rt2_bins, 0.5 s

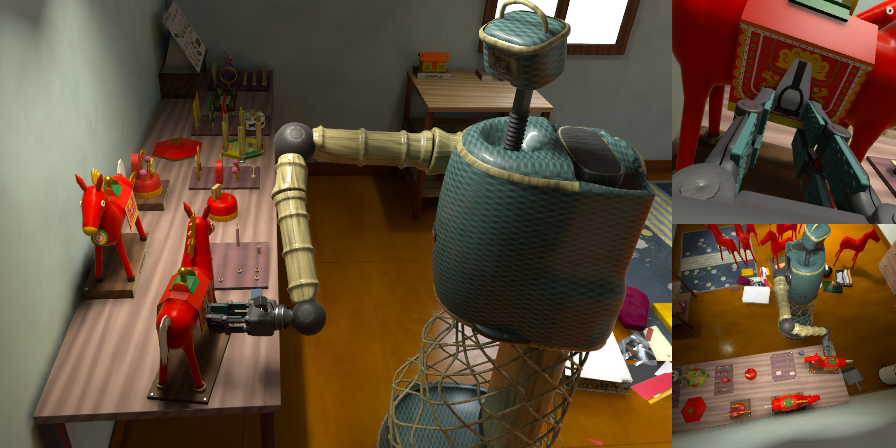R 735 217 145, 99 -1 -11, -1 -100 0, 30. Base. Camera 408 1312 1153, 3 -84 -54, -100 -7 4

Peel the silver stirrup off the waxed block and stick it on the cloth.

0 129 128 128 128 128 128 201 128 128 128
